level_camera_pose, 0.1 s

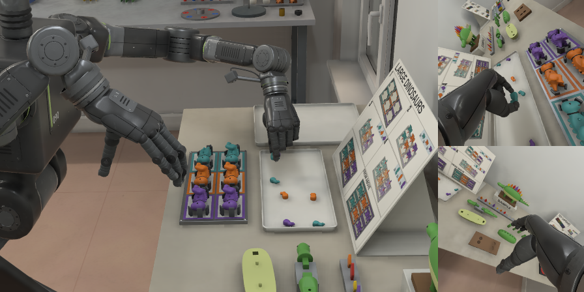R -137 494 890, 0 100 0, 99 0 -12, 96, tips 15 -12 123, 21 106 124, 4 106 125, -13 107 122, -28 104 102. L 103 753 1423, 0 100 0, -13 0 99, 13, tips 15 -26 124, 15 -64 126, 6 -44 70, -10 -41 63, -21 -39 57. Base. Camera 827, -2 46 89, 100 4 0
R466623473500600500599500488096t500500500i500500500m500500500r500500500l500500500 L526688606500600500487500599013t500500500i500500500m500500500r500500500l500500500 B500500500

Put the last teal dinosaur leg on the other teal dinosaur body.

L513688612499600500461500592000t500496499i501504499m500500501
